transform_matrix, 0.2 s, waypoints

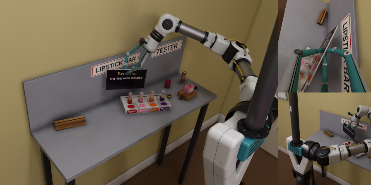R 649 -90 215, 26 48 -84, 91 -41 5, 0, tips 0 -8 199, 4 4 199, -4 3 199. Base. Camera -152 680 858, 56 -61 -56, -68 -73 11
matrix: 0.321 0.910 0.261 0.649 0.774 -0.411 0.482 -0.090 0.546 0.047 -0.836 0.215; gripper: 0.000; thumb: 0.000 -0.008 0.199; index: 0.004 0.004 0.199; middle: -0.004 0.003 0.199
base: 0.000 0.000 0.000

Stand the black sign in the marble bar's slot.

matrix: 0.355 0.891 0.282 0.632 0.748 -0.452 0.486 -0.200 0.561 0.038 -0.827 0.172; gripper: 0.009; thumb: 0.000 0.006 0.194; index: -0.011 -0.007 0.192; middle: 0.013 -0.008 0.191
